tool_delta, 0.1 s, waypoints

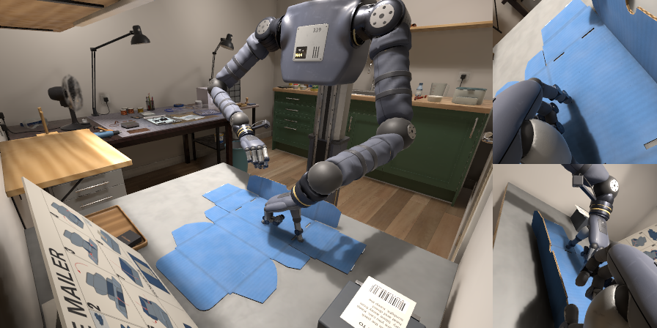R 57 352 784, 18 92 -35, 32 -39 -86, 13, tips 17 27 107, 17 67 108, 6 43 74, -10 40 66, -22 39 60. L 97 428 556, -2 100 -1, 77 1 -64, 72, tips 15 13 123, 15 -105 124, 6 -43 74, -10 -40 66, -21 -39 60. Base. Camera 440, 0 39 92, 100 0 0

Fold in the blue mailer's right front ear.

R498491499495506483499t500499500i500500500m500501500r500500500l500500500 L507502522499503501486t501482504i504514504m500499500r501500500l500500500 B500500500
